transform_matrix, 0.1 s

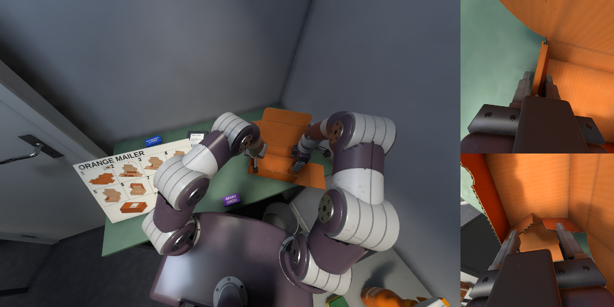R 482 -224 867, 4 -1 -100, 100 -3 4, 70. L 522 -9 822, 49 5 -87, 0 -100 -6, 27. Base. Head 12 54. Camera 9 14 1520, 57 12 -81, 20 -98 0
right matrix: 0.026 0.999 0.036 0.482 1.000 -0.026 -0.005 -0.224 -0.004 0.037 -0.999 0.867; gripper: 0.070
left matrix: 0.869 0.004 0.495 0.522 -0.026 -0.998 0.054 -0.009 0.494 -0.060 -0.867 0.822; gripper: 0.027
base: 0.000 0.000 0.000
head: 0.202 0.949

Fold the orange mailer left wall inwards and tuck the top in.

right matrix: 0.025 0.999 0.036 0.481 1.000 -0.025 -0.005 -0.225 -0.004 0.036 -0.999 0.860
left matrix: 0.863 0.023 0.505 0.524 -0.021 -0.996 0.081 -0.004 0.506 -0.081 -0.859 0.814; gripper: 0.017
